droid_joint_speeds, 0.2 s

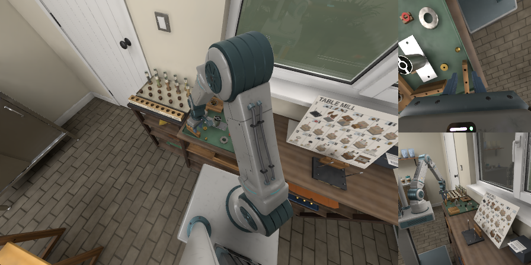R joints -51 34 -5 116 7 30 152, 367 326 93, -1 0 -100, -93 36 1, 34. Torso joints 539. Base. Camera -14 174 754, 47 18 -87, 35 -94 0

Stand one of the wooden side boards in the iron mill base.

[-0.02, 0.05, 0.00, -0.04, 0.01, -0.01, 0.02, 0.69, 0.000, 0.000, 0.000, 0.00]
